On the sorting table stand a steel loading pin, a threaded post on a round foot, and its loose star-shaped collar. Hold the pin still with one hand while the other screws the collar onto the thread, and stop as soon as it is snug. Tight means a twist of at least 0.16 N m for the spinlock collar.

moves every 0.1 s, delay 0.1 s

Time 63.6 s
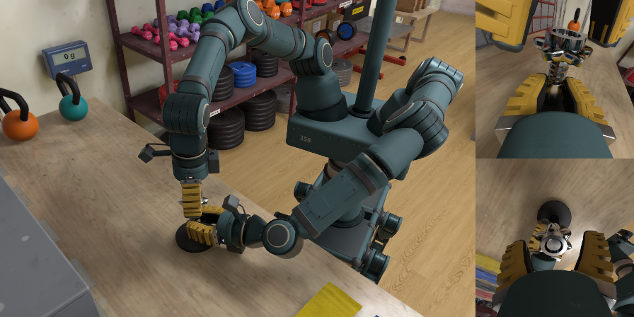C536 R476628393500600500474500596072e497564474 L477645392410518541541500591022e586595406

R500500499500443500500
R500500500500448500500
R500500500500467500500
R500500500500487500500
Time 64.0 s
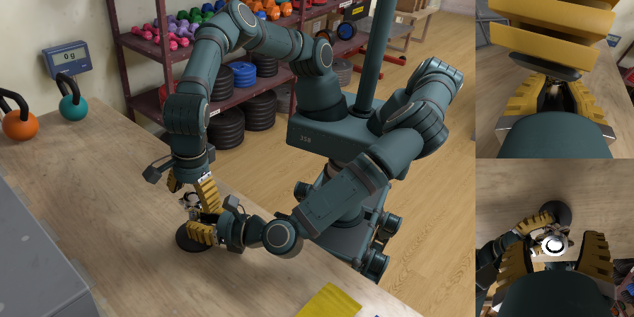C536 R476628393500600500414500551072e495566475 L477645392410518541541500591022e586595406

hold
R500500500500500500500
hold
R500500500500500500460
R500500500500500500460
R500500500500500500460
hold
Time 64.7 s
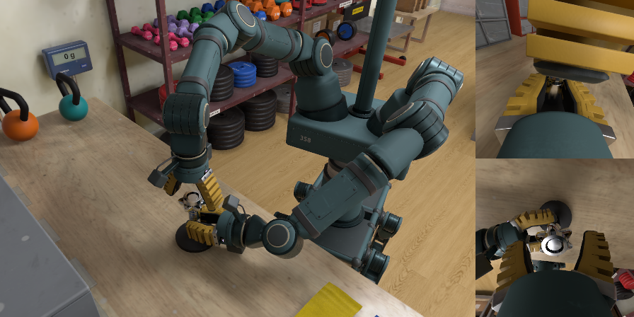C536 R476628393500600500412500547072e495566475 L477645392410518541541500591022e586595406

hold
R500500500500500500460
R500501500500500500490
R500501500500500500490
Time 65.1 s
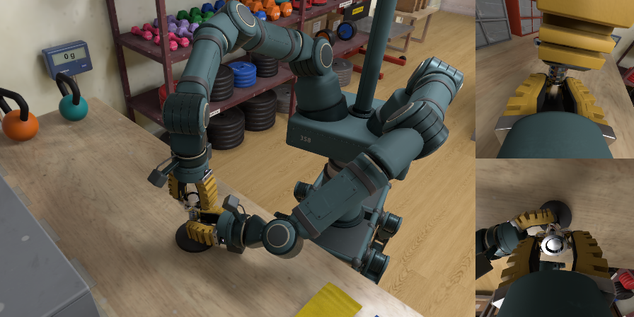C536 R476627393500600500412500547048e495566475 L477645392410518540541500591022e586595406

R500501500500502500490
R500501500500512500500
R500501500500524500500
R500501500500539500500
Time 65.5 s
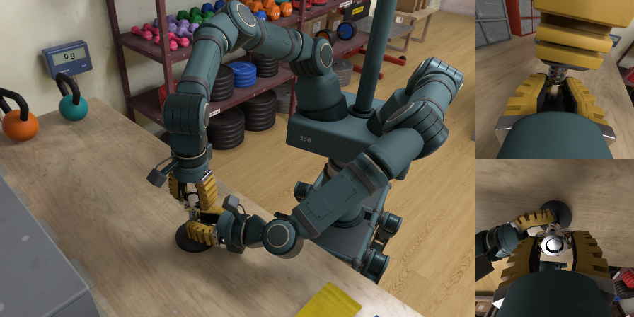C536 R476627393500600500415500553048e495565474 L477645392410518540541500591022e586595406

R500501500500549500500
R500501500500541500500
R500501500500529500500
R499501500500521500500
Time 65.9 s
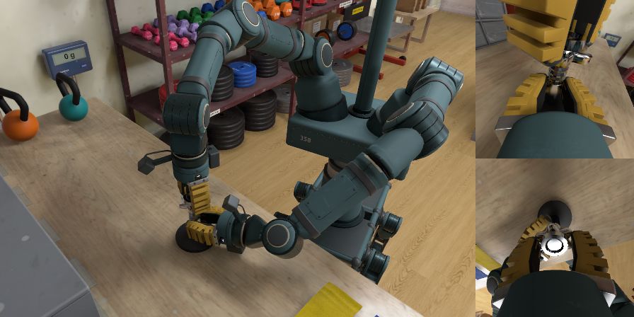C536 R476628393500600500462500592048e498563473 L477645392410517541541500591022e586595406

R499501500500519500500
R499501501500519500500
R499501501500522500500
R499501501500535500500
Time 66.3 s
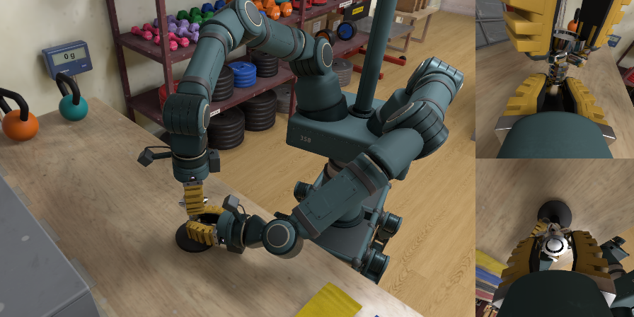C536 R476628393500600500485500599048e498563473 L477645392410517541541500591022e586595406

R499501501500549500500
R500501501500556500500
R500501501500558500500
R500501501500558500500
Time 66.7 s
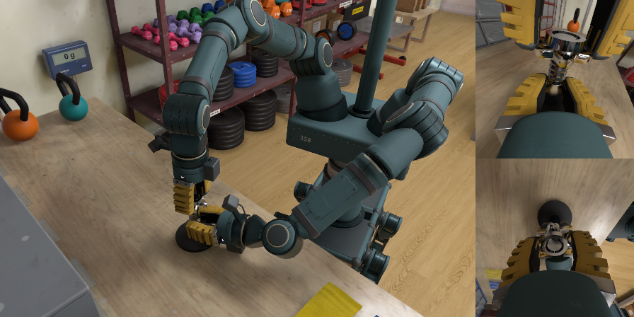C536 R476628393500600500555500584048e502560472 L477645393410517541542500591022e586595407

R500501501500557500500
R500501501500543500500
R500501501500529500500
R500501501500521500500
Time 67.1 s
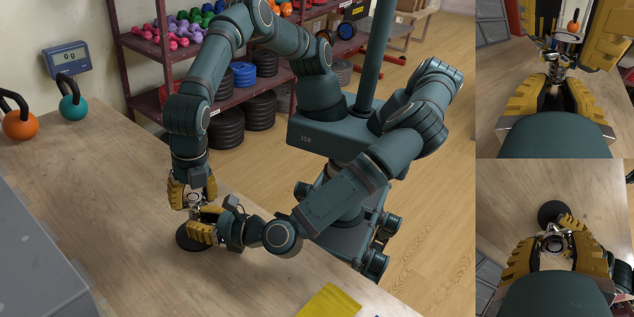C536 R476628393500600500594500533048e504559470 L477645393410517541542500591022e586595407

R501501501500519499500
R501501501500519500500
R501501501500522500500
R501501501500534500500
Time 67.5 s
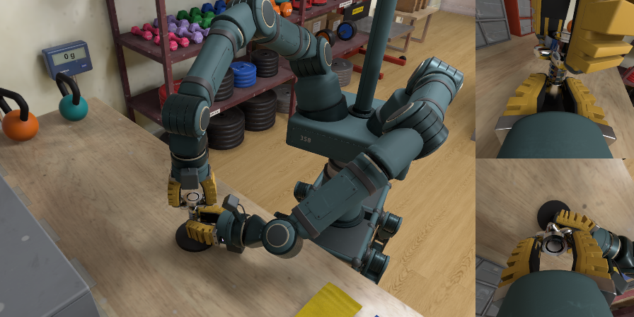C536 R475628393500600500600500504048e506559470 L477645393410517541542500591022e586595407

R501501501500545499500
R501501501500541499500
R501501501500528500500
R502501501500521500500
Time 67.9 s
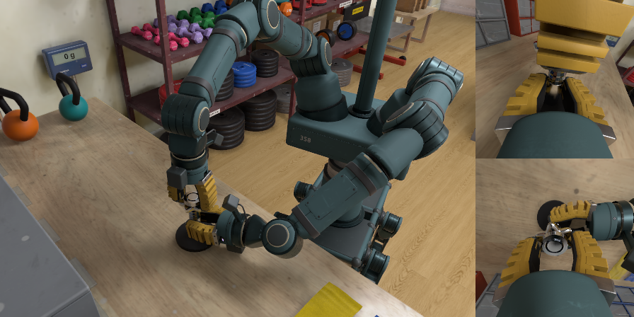C536 R475628393500600500588500453048e508558468 L477645393410517541542500591022e586595406

R502501501500520500500
R502501501500519500500
R502501500500521499500
R502501500500533499500
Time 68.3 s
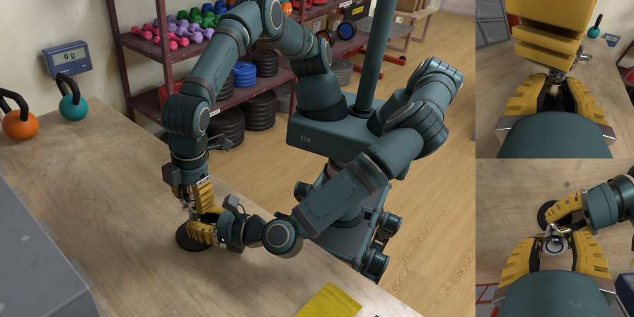C536 R475628393500600500568500426048e510557467 L477645393410517541542500591022e586595406

R502501500500544500500
R502501500500548500500
R502501500500544499500
R502501500500532499500
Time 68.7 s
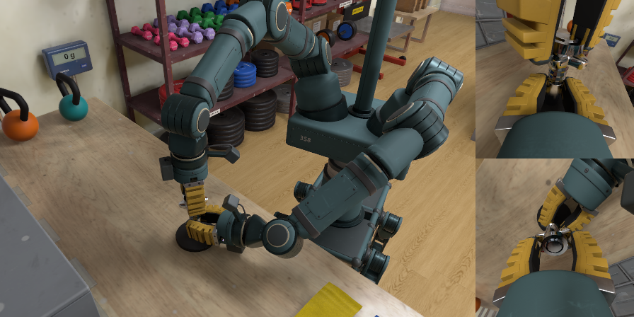C536 R475629393500600500522500402048e513557466 L477645393410517541542500591022e586595406

R500500500500495500500 L500499500500500500500
hold
hold
hold
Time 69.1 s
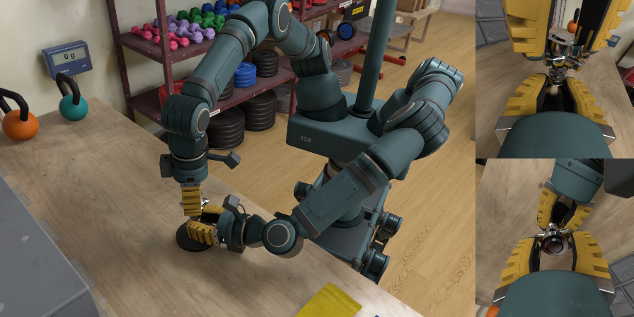C536 R475629393500600500511500401048e513557466 L477645393410517541541500591022e587595406

hold
R500500500500505500500 L500499500
R500500500500512500500
R500500500500515500500
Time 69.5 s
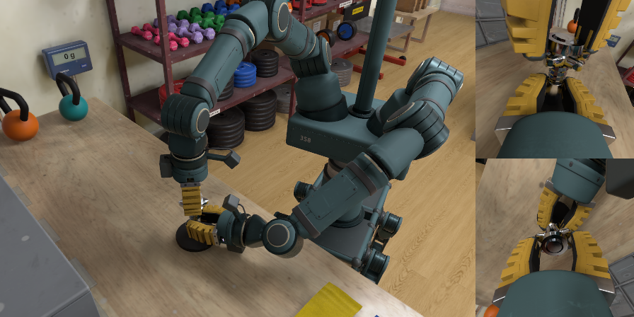C536 R475629394500600500509500400048e513557466 L477645393410518541541500591021e587595406

R500500500500515500500 L500500500
R500500500500516500500
R500500500500515500500
R500500500500510500500
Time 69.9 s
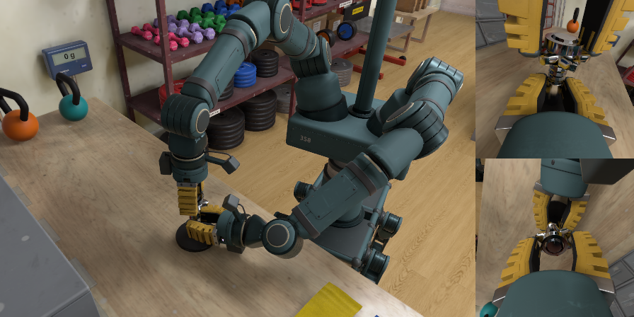C536 R475629393500600500488500401048e515557465 L477645393411518541542500591022e586595407

hold
hold
R500500500500500500524
hold
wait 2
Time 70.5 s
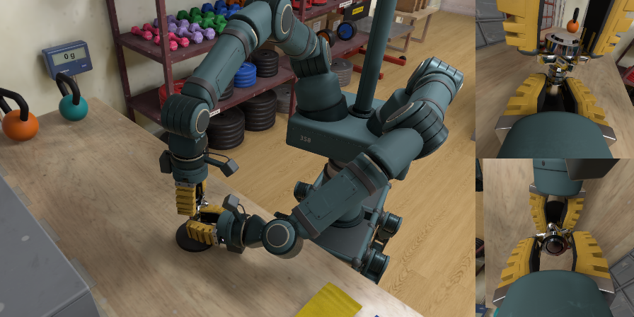C536 R475629394500600500480500402048e515557465 L477645393411518541542500591022e586595407

hold
hold
R500498500
R500489500
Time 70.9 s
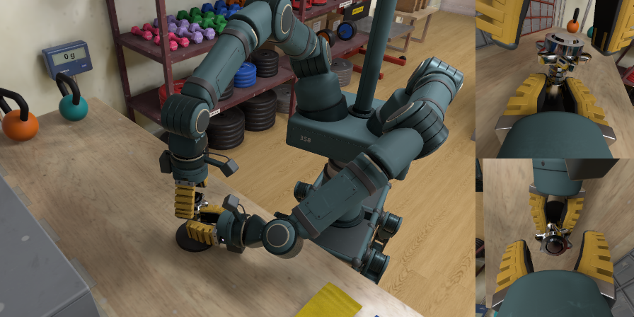C536 R475629393500600500480500402071e515557465 L477645393411518541542500591022e586595407

R500478500
R502469503
R505466508500500500511
R510466517
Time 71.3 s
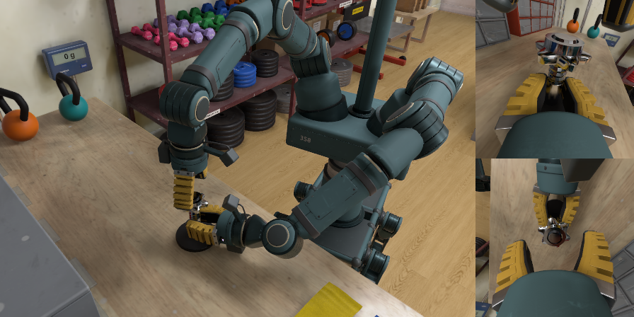C536 R476619394500600500480500402071e516552468 L477645393411517541542500591022e586595407

R513470524500500500516 L500499499
R513476523 L500491496500498500500
R510484517 L500484489500495500500
R506492509 L501482476500489501500
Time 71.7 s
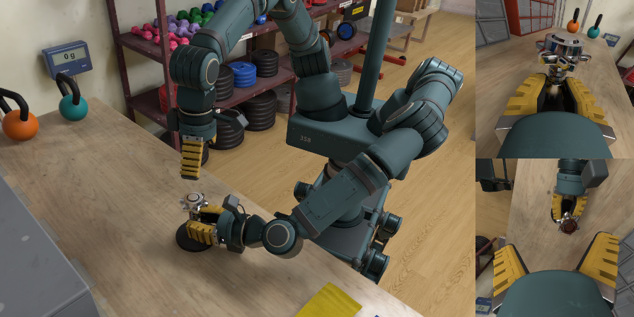C536 R480608402499600499480499402087e519542475 L477645393410518541541500591022e587595406

L502487465500483501500
L502494458500480501500
L501495454500478501500
R500500501 L502496454500478500500
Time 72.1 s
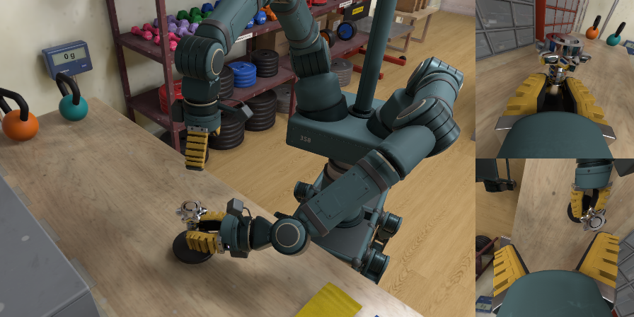C536 R481606404500600500480500402087e520540478 L477641377403518517518500598021e592594404

L503496453500478500500
L502498457499479501500
L501500460500481501500
L502504470500485501500
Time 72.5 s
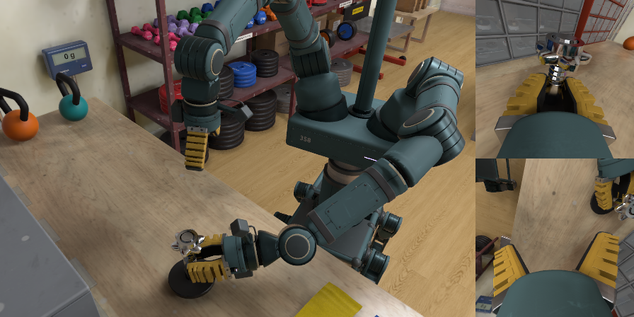C536 R481606404500600500480500402087e520540478 L478641361402518490490500600021e594598402

L502506481500490501500
L501508491
L499505497
L500502500
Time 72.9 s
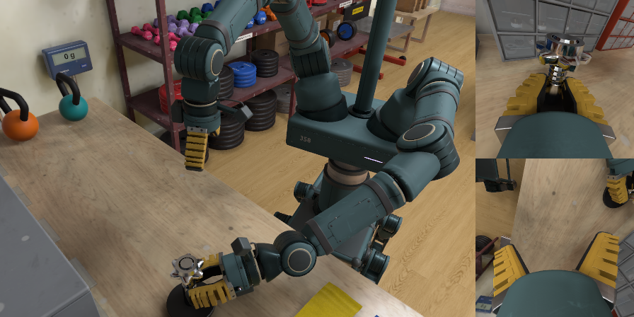C536 R481606404500600500480500402087e520540478 L478645351405518475475499597021e594605402

hold
hold
L500498500
hold
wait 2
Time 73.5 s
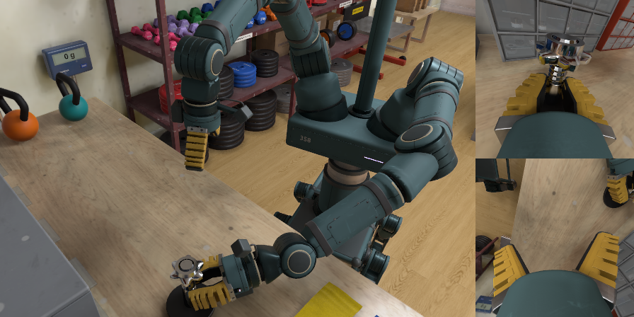C536 R481606404500600500480500402087e520540478 L478645351405518476475500597022e593605402

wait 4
L500498500500500500540
L500500500500500500540
L500500500500500500540
L500500501500500500540
L500500501500500500540
L501501500500500500530
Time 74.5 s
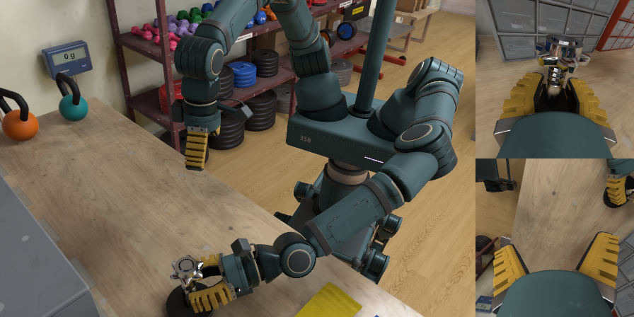C536 R481606404500600500480500402087e520540478 L478644351405517476475500597056e593605402

hold
L500501500
hold
L505501502
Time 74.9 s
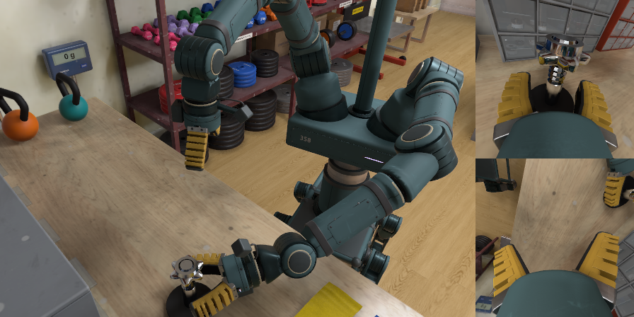C536 R481606404500600500480500402087e520540478 L478645351405517476475500597064e593605402

L514502504
L523500505
L527497507500500500508
L529492508
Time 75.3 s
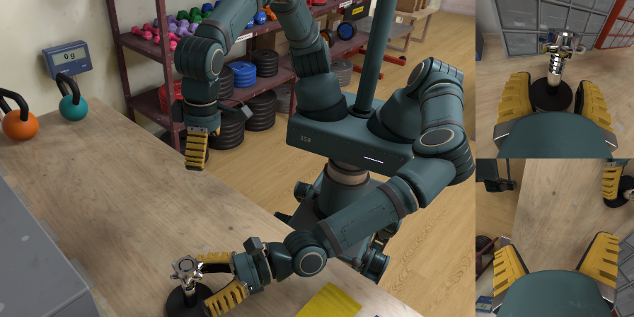C536 R481606404500600500480500402087e520540478 L486644353405517475475500597064e605605398

L532487509500500500518
L533482509
L532480509499500500520
L526483508
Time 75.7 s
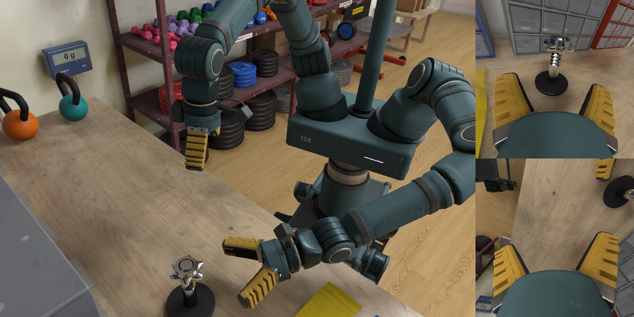C536 R481606404500600500480500402087e520540478 L499638357405517475474500597087e619596395

L519487505
L511493503
hold
hold
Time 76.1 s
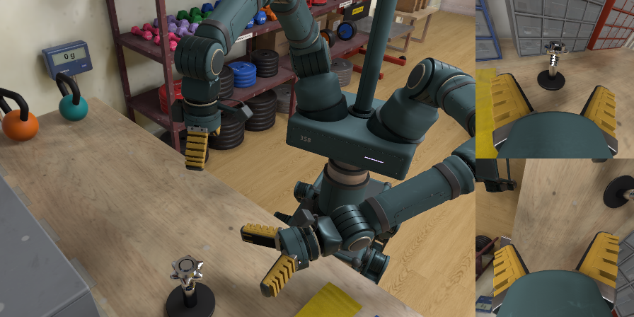C536 R481606404500600500480500402087e520540478 L505634358405517475474500597087e624591395

hold
hold
hold
hold
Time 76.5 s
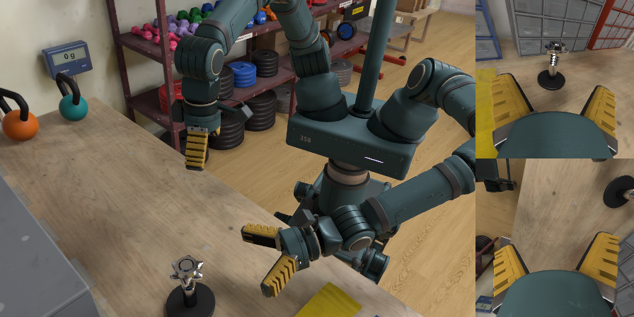C536 R481606404500600500480500402087e520540478 L505634358405517475475500597087e624591395

hold
hold
hold
hold
